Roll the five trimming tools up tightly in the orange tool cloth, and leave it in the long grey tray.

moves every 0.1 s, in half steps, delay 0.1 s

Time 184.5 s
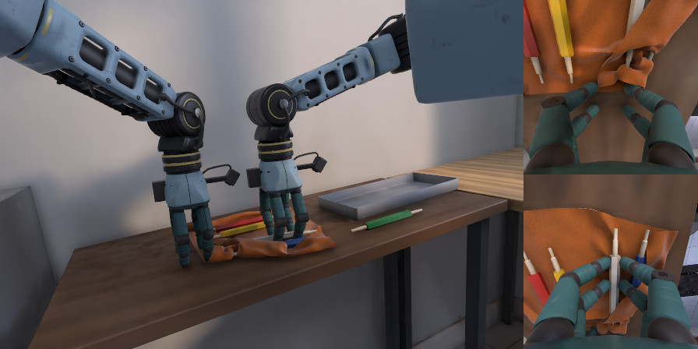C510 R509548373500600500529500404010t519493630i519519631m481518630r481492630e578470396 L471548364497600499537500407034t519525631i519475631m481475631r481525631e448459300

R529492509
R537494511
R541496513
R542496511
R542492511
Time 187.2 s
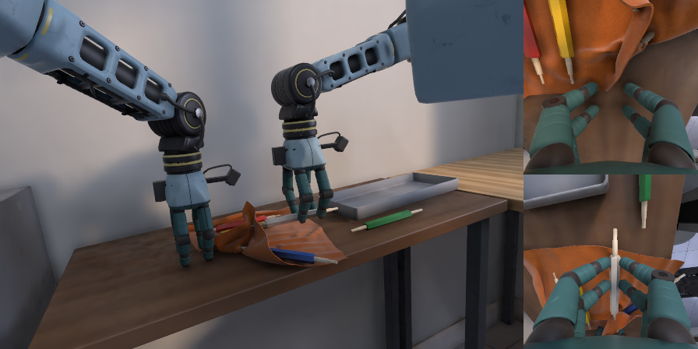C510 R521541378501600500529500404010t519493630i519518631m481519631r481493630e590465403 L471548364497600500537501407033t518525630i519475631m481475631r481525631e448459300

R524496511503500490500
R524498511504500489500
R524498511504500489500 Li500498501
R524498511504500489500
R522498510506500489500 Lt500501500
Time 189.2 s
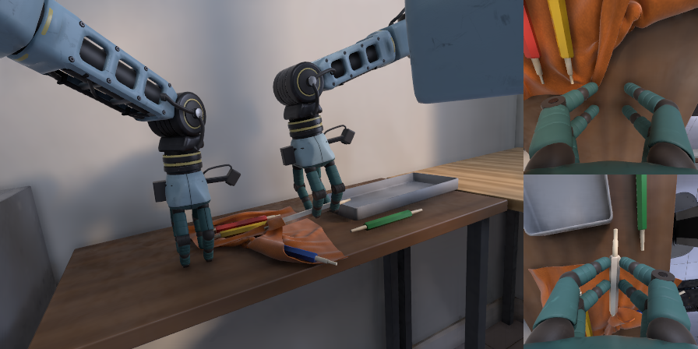C510 R528540382511599505529501404010t519493630i519518631m481518631r481492630e591463403 L471548364497600500537501407034t518525631i519475631m481475631r481525631e448459300

Li500497501
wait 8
Li500496500
hold
hold
hold
Li500497501
hold
hold
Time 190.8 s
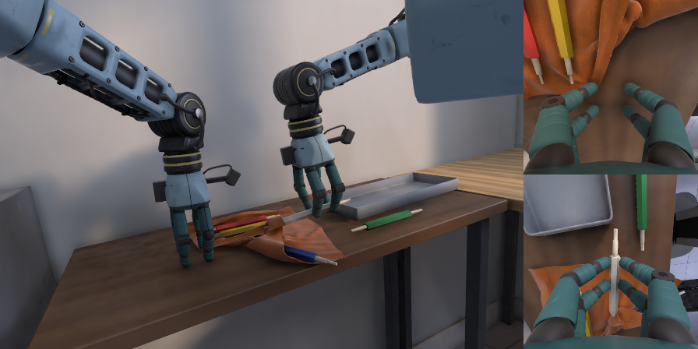C510 R528540382511599505529501404010t519493630i519518631m481518631r481492630e591463403 L471548364497600499537500407034t519525631i519475631m481475631r481525631e448459300

Lt501500500
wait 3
Li500497502
hold
Lt499500500
hold
Li500497501
hold
L499502497t500499500i500499501m500501500r500499500
L500482500498498499500t500497499i500505499m500505499r500495499
L505458503500498496500t500499500i500501500m500501500r500499500
Ri500488496r500510496 L524450515
L547460526500500496500
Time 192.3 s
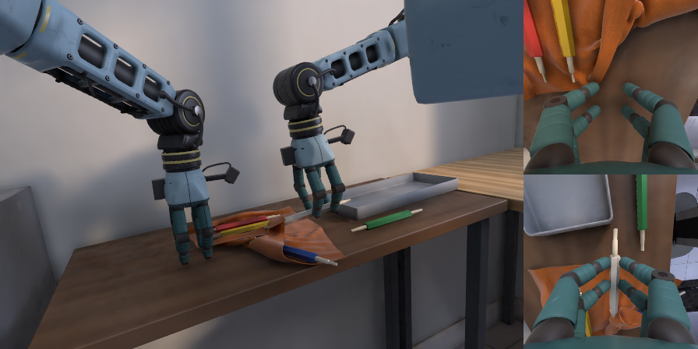C510 R528540382511599505529501404010t519493630i519518631m481518631r481492630e591463403 L471546364498600500538500407030t518523630i519477631m481477631r481523630e448458299

L553488529
L544514524
L527534513
L513542505e509518521
L507536499e505512512
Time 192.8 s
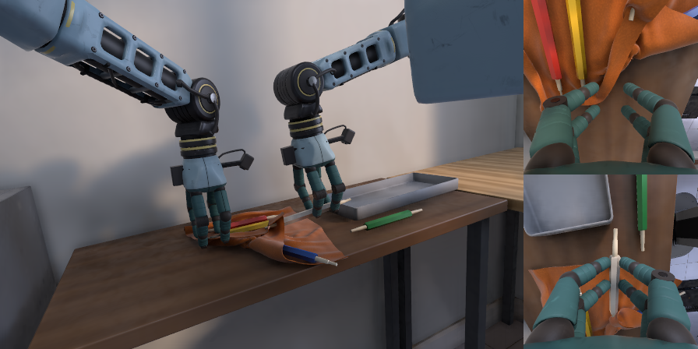C510 R528540382511599505529501404010t519493630i519518631m481518631r481492630e591463403 L478544369500600499538499407031t518524631i519476631m481476631r481524631e450458305

Lt500497500i500504500m500503500r500497500e504508509
Lt500495500i500505500m500504500r500496500
Li500505500m500504500r500496500
Lt500495500i500505500m500504500r500496500
Lt500496500i500505500m500504500r500496500
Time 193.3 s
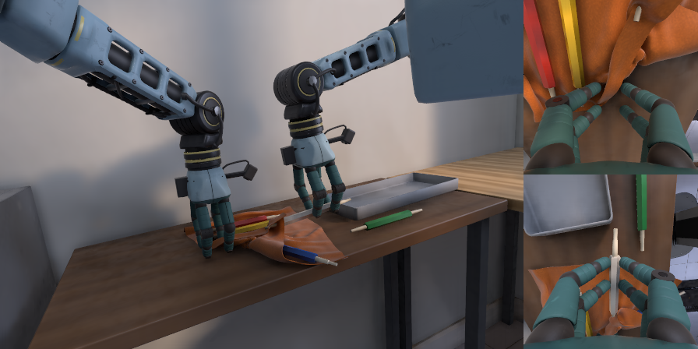C510 R528540382511599505529501404010t519493630i519518631m481518631r481492630e591463403 L479548369500600500538500407024t518520631i519480631m481479631r481521631e450459306

L501504498500500500500t500496500i500505500m500504500r500496500
Lt500496500i500505500m500499500r500496500
Lt500496500i500505500r500496500
Lt500496500i500505500r500496500
L502502496t500495500i500504500r500496500
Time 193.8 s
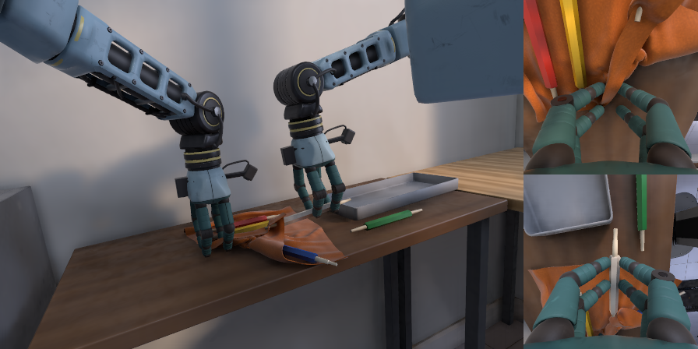C510 R528540382511599505529501404010t519493630i519518631m481518631r481492630e591463403 L479548369500600500538500407012t518514631i519486631m481482630r481515631e450459306

Lt500495500i500504500m500498501r500496500
Lt500495500i500504500r500496500
Lt500495500i500504500r500496500
Lt500495500i500499500r500501500
Lt500495500
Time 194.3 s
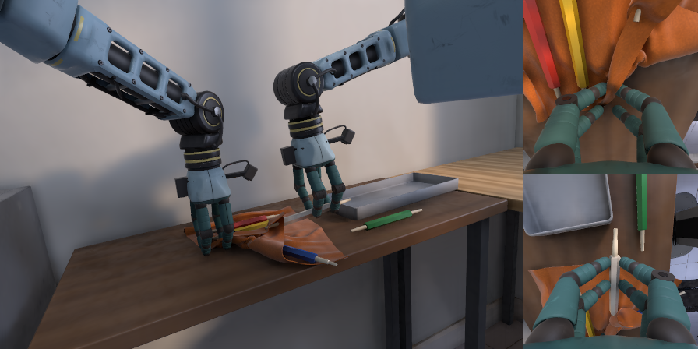C510 R528540382511599505529501404010t519493630i519518631m481518631r481492630e591463403 L479548369500600500538500407001t518507631i519490631m481482630r481510631e450459306

Lt500494500
Lt500497499i500504499m500503500r500497499
Lt500490494i500518493m500516495r500484493
Lt500483489i500529485m500527488r500473486
Lt500479487i500532481m500528485r500472483
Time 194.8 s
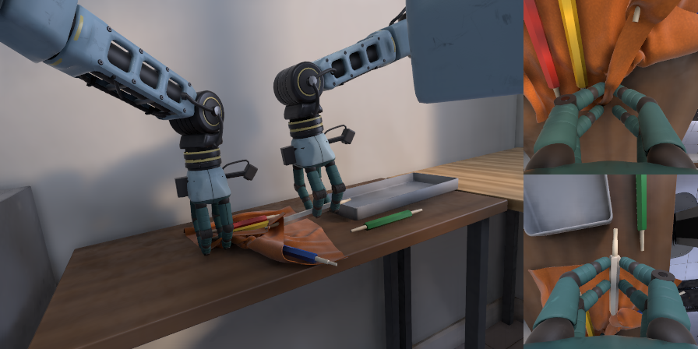C510 R528540382511599505529501404010t519493630i519518631m481518631r481492630e591463403 L479548369500600500538500407000t518504631i519489631m481484630r481507630e450459306

Lm500522487r500479486
Li500531481
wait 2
R504500500t500510495i500485495m500484494r500512494 L497496496t500480488i500530482m500521488r500481488
R508500502t500514493i500479492m500479491r500518491 L494490494t500481489i500528484m500519490r500483490
R512500502m500478490r500519490 L489488494t500482490i500527485m500518491r500484491
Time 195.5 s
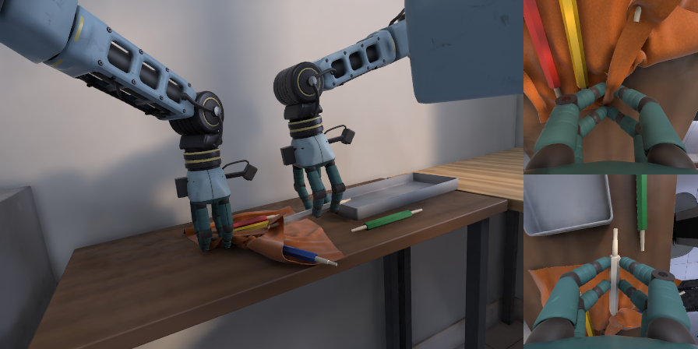C510 R528540382511599505529501404010t519493630i519518631m481518631r481492630e591463403 L479548369500600500538500407000t518505631i519490631m481490628r481500627e450459306

R514498503t500514493i500478491 L487488495i500526486m500517491r500485491
R514498503 L485492494t500483491m500516492
R514500503 L483496493i500525487r500486491
R516500504 L481496494m500515492r500486492
R517500502 L479498493
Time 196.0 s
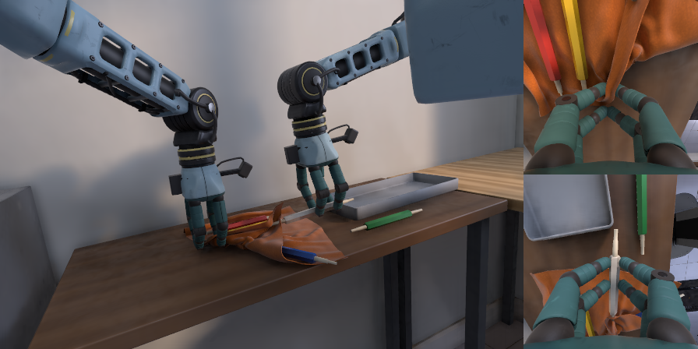C510 R530540383511599505529501404009t519493630i519518631m481517630r481492630e593463404 L477547368500600500537500407000t519505631i519490631m481490629r481501627e449459304

R519500503 L477496492i500524488m500515493
R517500502 L479498493t500484491
R516500504 L485498494
R516500504 Lr500487492
hold
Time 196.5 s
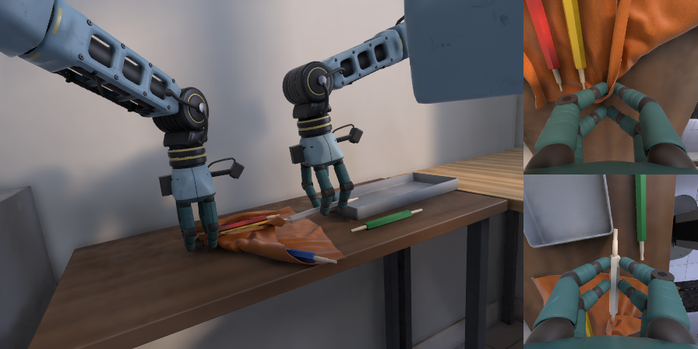C510 R532540383511599505529501404009t519493630i519518631m481517630r481492630e595462404 L473546367500600500537500407000t519505631i519490631m481490629r481501628e449459302

hold
L496498498
R507500499
Lm500515493
hold
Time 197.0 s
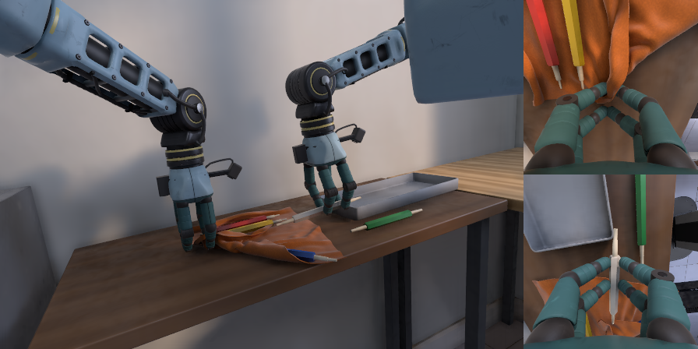C510 R533540384511599505529501404009t519493630i519518631m481517630r481492630e596462405 L472546367500600500538500407000t519505631i519491631m481490629r481501628e448459302

hold
hold
hold
hold
hold
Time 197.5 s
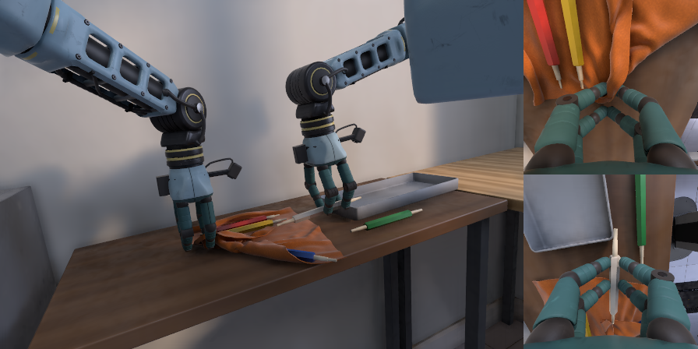C510 R533540384511599505529501404009t519493630i519518631m481517630r481492630e596462405 L472546367500600500538500407000t519505631i519491631m481490629r481501628e448459302

hold
hold
hold
hold
hold
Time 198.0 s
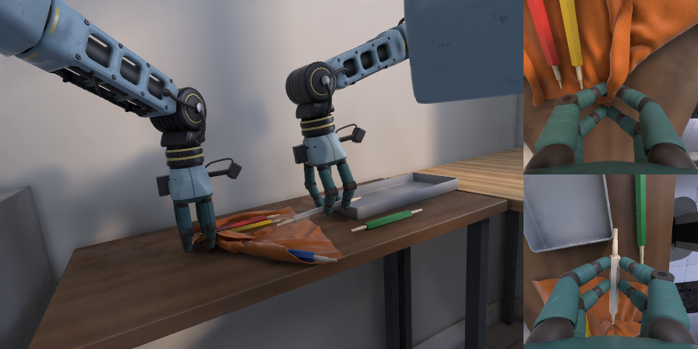C510 R533540384511599505529501404009t519493630i519518631m481517630r481492630e596462405 L472546367500600500538500407000t519505631i519491631m481490629r481501628e448459302

Ri500480492m500480492r500518491 L500498488t500484492i500522489m500513494r500488493
Rt500512494i500482493m500482493r500515492 L496498477t500486493i500520491m500511495r500490495
Rt500511495i500484494m500484494r500514493 L493498467t500487493i500518491m500510495r500492495
Rt500510495i500485495m500485494r500513494 L492500464t500487494i500517492m500509496r500492496
Ri500486495r500512494 L495500472t500493496i500511494m500505498r500498498
Rt500509496m500486495r500511495 Lt500505499i500500499m500497501r500509502
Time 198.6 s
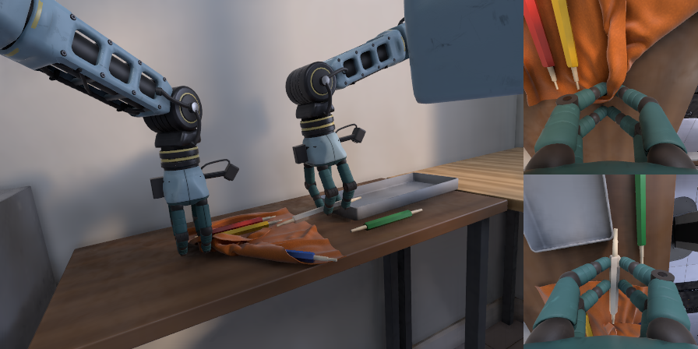C510 R533540384511599505529501404009t519493630i519518631m481518631r481492630e596462405 L471546362500600500538500407000t519505632i519490631m481489629r481501628e447458298

Ri500487495 Lt500513500i500492500m500492502r500517503
Rm500487495 Lt500514500i500490500r500516503
hold
Lt500504500
Ri500487496r500510495 Li500498500
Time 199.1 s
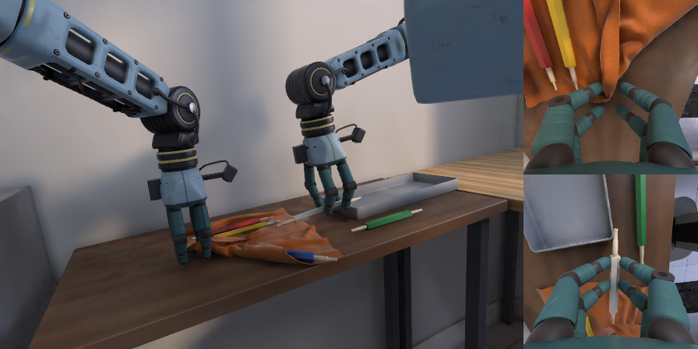C510 R533540384511599505529501404010t519493630i519519631m481518631r481492630e596462405 L471546361500600500538500407021t519519631i519482631m481482631r481518631e447458296

R498498499
R474490497497498505500 Lm500499500
R446484495496496511500
R421480493494492515500
R409480491493492517500 L501494498
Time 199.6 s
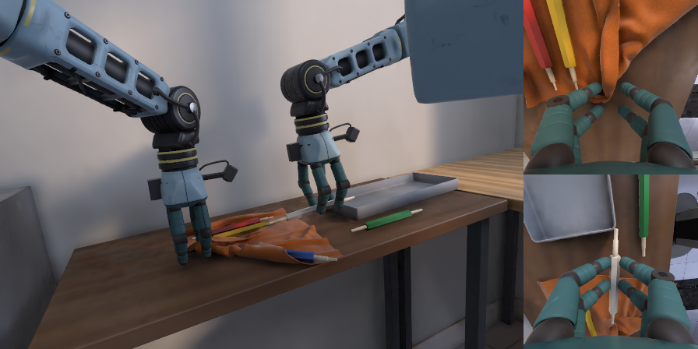C510 R529539383508600503531501405010t519493630i519519631m481518631r481492630e595462404 L471546361500600500538500407023t519519631i519481631m481481631r481519631e447458296

R405486491494492515500 L497476496
R405494491496492511500 L494452494
R404502493498494508500 L492434493
R406512492499494506500 L491430491e496470477
R421526493 L495446493
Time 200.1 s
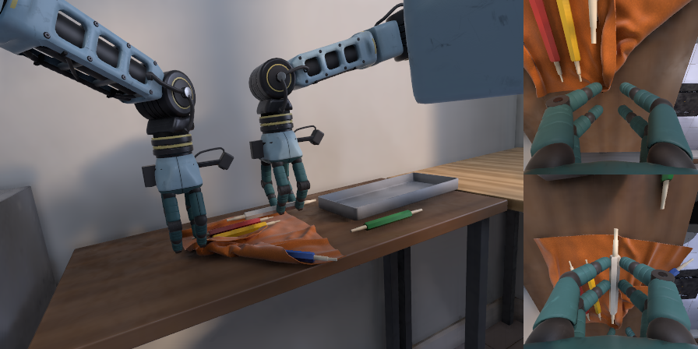C510 R510538382501600500535499406010t519493630i519519631m481518631r481492630e583464400 L470540360500600500537500407023t519519631i519481631m481481631r481519631e446456294

R443542496501496503500
R468552501
R485554507
R492542514
R494524519t500507497m500488496r500511495
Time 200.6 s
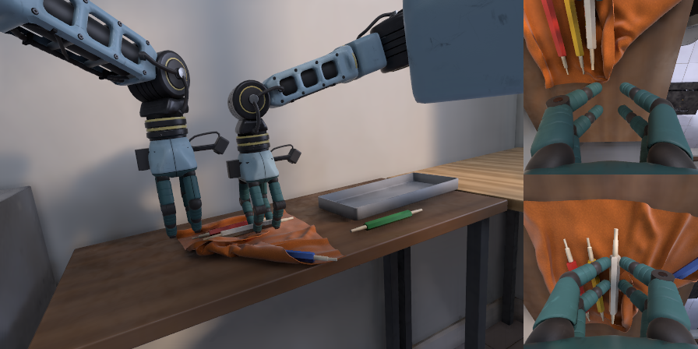C510 R500546382501600500537499407010t519493630i519519631m481518631r481492630e573470393 L469534360500600500538500407023t519519631i519481631m481481631r481519631e446453291

R496510516t500503498i500490497m500491497r500506497
Rt500496500i500495499m500496499r500497500
Rt500491500i500499500m500499500r500491501
Rt500491501m500500501r500491501
Rt500492501r500492501
